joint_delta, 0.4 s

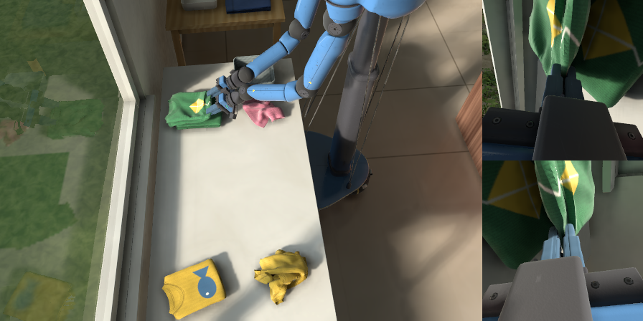R joints -26 7 62 -56 -27 -21, 592 -63 91, 83 -2 -56, 56 -1 83, 8. L joints -26 8 61 -55 -25 -23, 594 51 90, 83 -2 -56, -56 1 -83, 7. Torso joints 837. Base. Camera 407 1431 1676, 2 -56 -83, -100 3 -5

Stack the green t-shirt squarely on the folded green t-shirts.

R479483469359509657496 L482483469353514662499 B500500500
